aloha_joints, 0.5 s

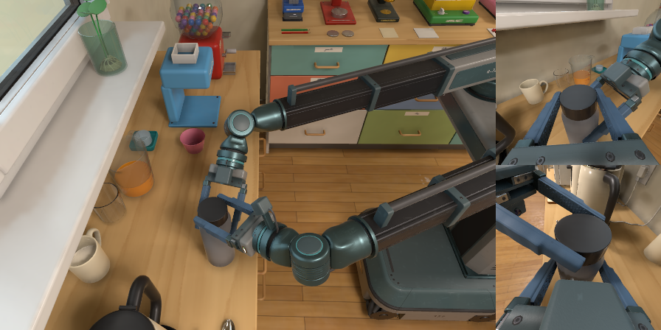R joints -22 189 213 51 -61 -68, 843 322 927, 20 81 -55, 97 -25 -1, 68. L joints 25 119 155 72 -63 99, 846 320 994, 77 -57 -27, -60 -80 0, 61. Torso joints 571. Camera 745 703 1573, 4 -66 -75, -100 -3 -2
[0.437, 0.119, 0.155, 1.259, -1.096, 1.720, 0.76, -0.382, 0.189, 0.213, 0.884, -1.061, -1.182, 0.85, 0.571]

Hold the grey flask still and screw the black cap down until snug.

[0.474, 0.170, 0.206, 1.293, -1.572, 1.567, 0.64, -0.381, 0.189, 0.212, 0.887, -1.063, -1.190, 0.73, 0.571]
